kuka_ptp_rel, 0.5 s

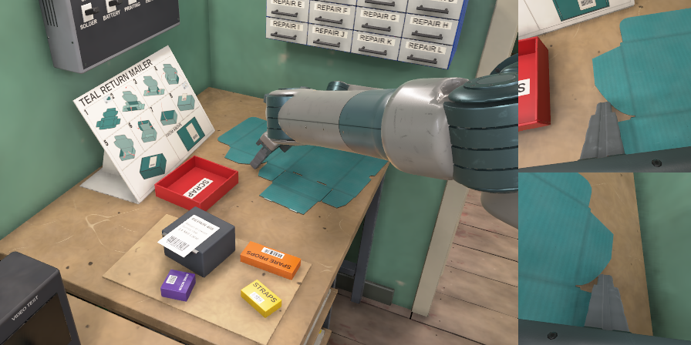R joints 45 17 -43 53 1 -54 11, 873 -327 19, 66 -29 -70, 20 -82 54, 0. L joints 68 -7 -103 43 47 -59 85, 801 -41 17, 52 13 -85, 25 -97 1, 0. Torso joints 841. Base. Camera -111 738 794, 63 -54 -56, -65 -76 2

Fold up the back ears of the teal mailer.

R: PTP_REL {A1 -2.03, A2 1.80, A3 3.00, A4 6.95, A5 7.50, A6 -3.88, A7 -1.43}
R: GRIP(0.2)
L: PTP_REL {A1 0.22, A2 0.21, A3 -0.03, A4 2.38, A5 -0.99, A6 -0.89, A7 0.87}
L: GRIP(0.4)
SET_base({forward 0.0, left 0.2, turn_left 0.05})
